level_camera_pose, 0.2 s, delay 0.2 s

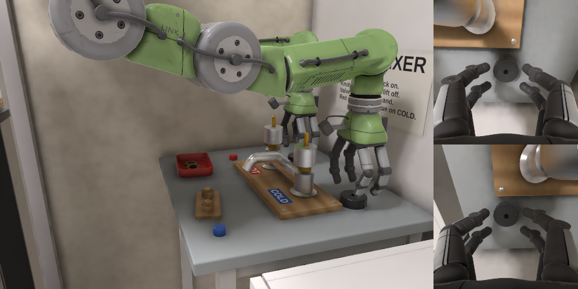R 277 293 642, 0 100 0, -26 0 97, 52, tips 18 -34 146, 18 34 146, -18 34 147, -18 -34 147. L 217 293 891, 0 100 0, -26 0 97, 52, tips 18 34 147, 18 -34 146, -18 -34 147, -18 34 147. Base. Camera 341, -1 30 95, 100 2 0
R569573410500600500474500597052t500500500i500500500m500500500r500500500 L554573473500600500474500597052t500500500i500500500m500500500r500500500 B500500500

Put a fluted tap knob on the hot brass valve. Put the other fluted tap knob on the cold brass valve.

R569577411500600500474500597052i500501500r500499500 L554577473500600500474500597052m500499500r500501500
